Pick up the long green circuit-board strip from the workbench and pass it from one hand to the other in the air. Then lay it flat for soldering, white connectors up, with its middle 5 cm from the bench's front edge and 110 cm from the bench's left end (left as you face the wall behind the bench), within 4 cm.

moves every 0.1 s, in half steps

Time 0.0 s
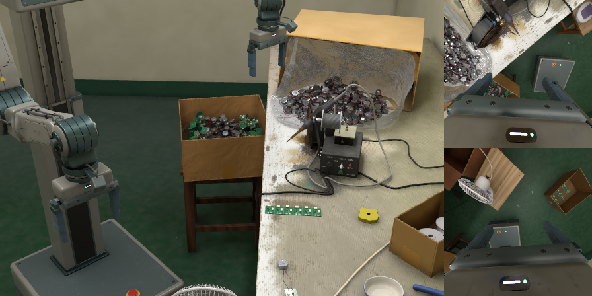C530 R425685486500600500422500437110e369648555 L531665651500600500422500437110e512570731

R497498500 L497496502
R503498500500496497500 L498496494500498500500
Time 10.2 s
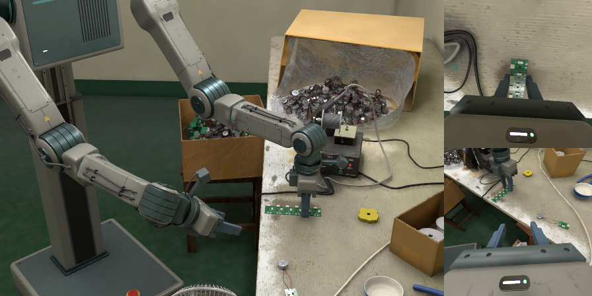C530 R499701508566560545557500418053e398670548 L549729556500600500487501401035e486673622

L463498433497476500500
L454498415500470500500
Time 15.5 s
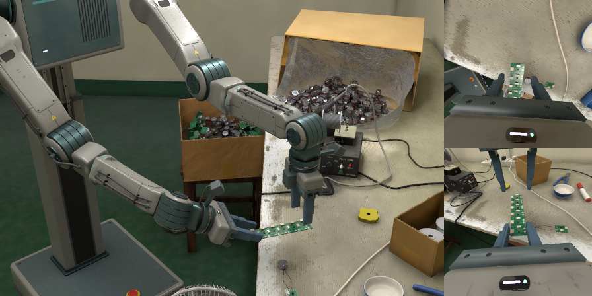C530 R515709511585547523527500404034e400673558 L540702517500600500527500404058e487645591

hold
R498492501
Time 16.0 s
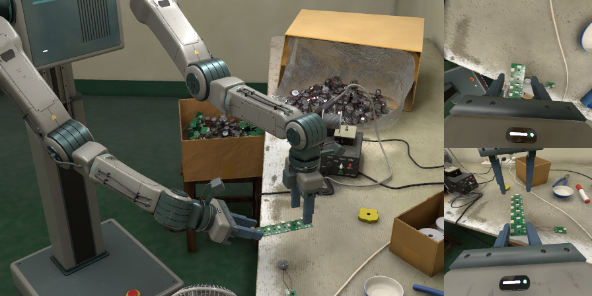C530 R515708510585547523527500404034e400673558 L540702517500600500527500404058e487645591

L497514502
L497530502502502499500
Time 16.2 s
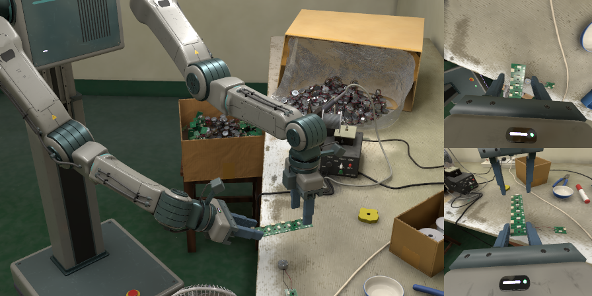C530 R515708510585547523527500404034e400673558 L540703517500600500527500404058e487645591

L497540502
L497536502
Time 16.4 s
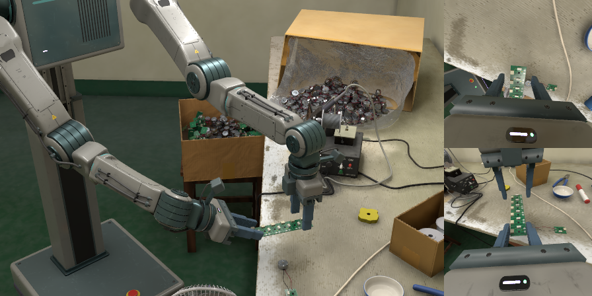C530 R515708510585547523527500404034e400673558 L540707517500600500527500404058e487645591

L497524502
hold
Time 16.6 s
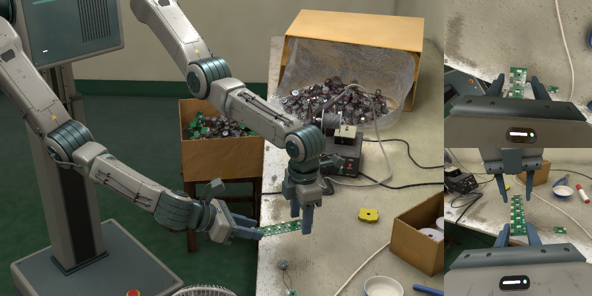C530 R515708510585547523527500404034e400673558 L540709517500600500526500404058e487644591

hold
L498496504500500500460
L497496502500500500460
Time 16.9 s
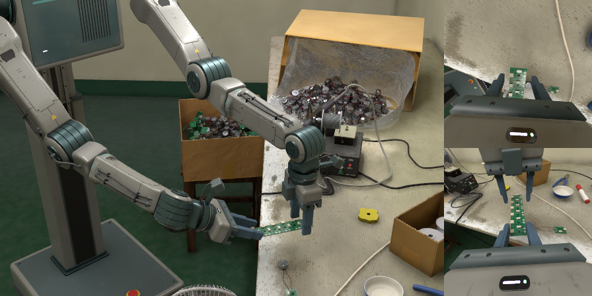C530 R515708510585547523527500404034e400673558 L540710517500600500526500404058e487644591

L497496502500500500460
hold
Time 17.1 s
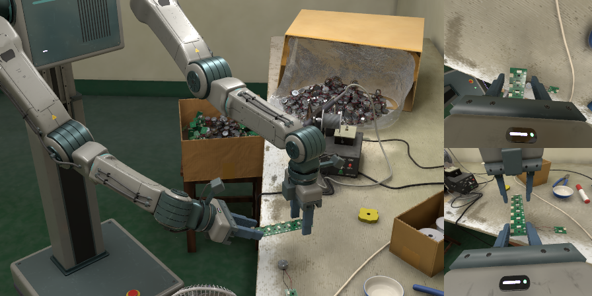C530 R515708510585547523527500404034e400673558 L540710517500600500526500404058e487644591

hold
L497496502500500500461
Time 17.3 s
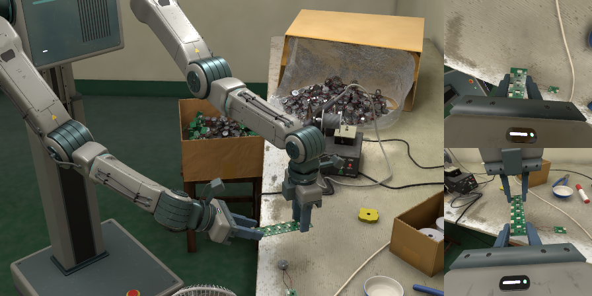C530 R515708510585547523526500404034e400673558 L540710517500600500526500404034e487644591

hold
hold
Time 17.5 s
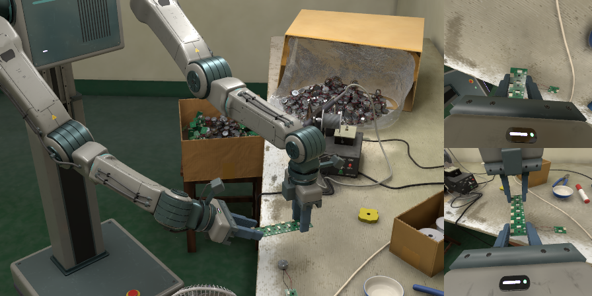C530 R515708510585547523526500404034e400673558 L540710517500600501526501404034e487644590

hold
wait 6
L496496505
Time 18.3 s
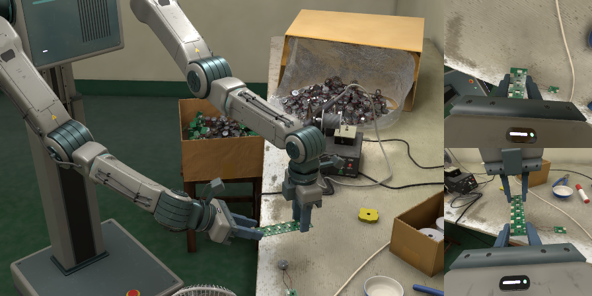C530 R515708510585547523526500404034e400673558 L540710517500600501526500404034e487643590

hold
hold
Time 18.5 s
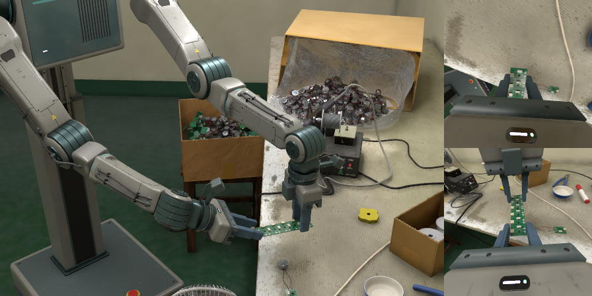C530 R515708511585547523527500404034e400673558 L540709517500600500527500404034e487644591

hold
R498496501500500500526
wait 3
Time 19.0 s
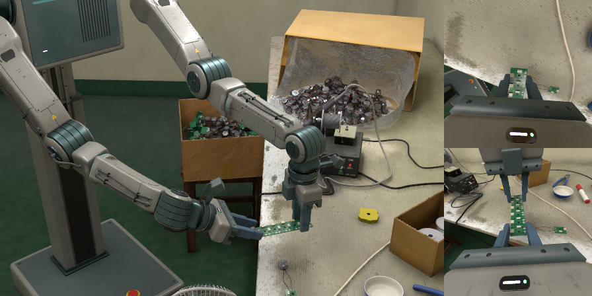C530 R515708511585547524527500404034e400673558 L540710517500600501527500404034e487644591

hold
hold
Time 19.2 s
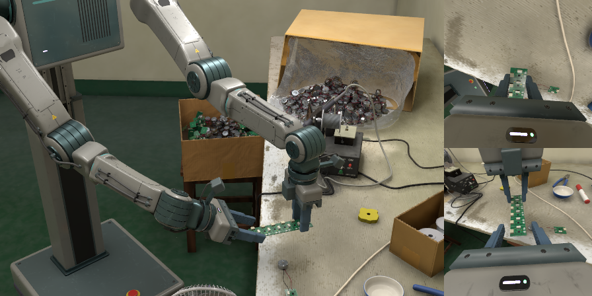C530 R515707510585547523527500404060e400673558 L540710517500600501526500404034e487644591

R494496499 L499494506
R484496492 L510494523499494498500
